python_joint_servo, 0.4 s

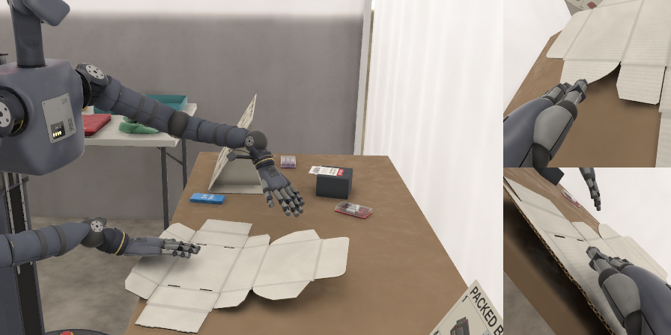R joints 19 48 -62 118 -8 -36 53, 448 -91 765, 35 18 -92, 76 53 39, 27, tips 55 104 74, 26 140 102, 4 153 102, -17 145 97, -40 123 85. L joints 51 39 -51 70 76 -52 -26, 661 231 829, 6 -6 -100, -75 66 -9, 29, tips 55 -104 74, 27 -143 97, 4 -153 102, -18 -144 98, -40 -123 85. Torso joints 678. Base. Camera 1026 -1304 1516, -26 91 -33, 96 27 1
right.servo_j([0.323, 0.832, -1.087, 2.056, -0.146, -0.626, 0.921])
right.gripper.move(0.027)
right.move_thumb(0.055, 0.104, 0.074)
right.move_index(0.026, 0.140, 0.102)
right.move_middle(0.004, 0.153, 0.102)
right.move_ring(-0.017, 0.145, 0.097)
right.move_little(-0.040, 0.123, 0.085)
left.servo_j([0.893, 0.675, -0.887, 1.228, 1.324, -0.908, -0.460])
left.gripper.move(0.029)
left.move_thumb(0.055, -0.104, 0.074)
left.move_index(0.027, -0.143, 0.097)
left.move_middle(0.004, -0.153, 0.102)
left.move_ring(-0.018, -0.144, 0.098)
left.move_little(-0.040, -0.123, 0.085)
torso.move(0.678)
base.move(0.000, 0.000, 0.000)

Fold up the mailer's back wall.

right.servo_j([0.244, 0.763, -1.058, 1.909, -0.257, -0.516, 0.946])
right.move_index(0.027, 0.142, 0.098)
right.move_ring(-0.017, 0.144, 0.098)
right.move_little(-0.040, 0.122, 0.086)
left.servo_j([0.916, 0.584, -0.858, 0.977, 1.441, -0.915, -0.744])
base.move(0.000, 0.000, -0.001)
